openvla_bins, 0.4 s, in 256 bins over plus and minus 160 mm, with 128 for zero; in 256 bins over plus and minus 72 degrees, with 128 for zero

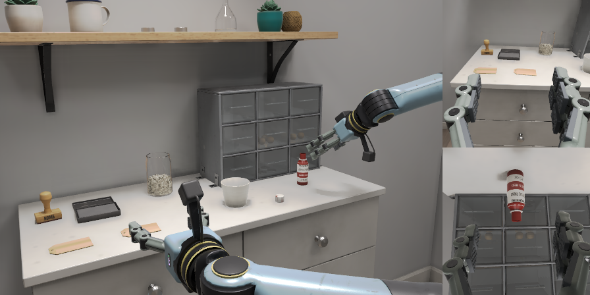R 299 7 1164, -40 48 78, -84 15 -52, 85. L -93 119 639, -46 -19 87, 89 -13 44, 80. Camera 413, -3 -97 -23

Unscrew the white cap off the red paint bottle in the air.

done
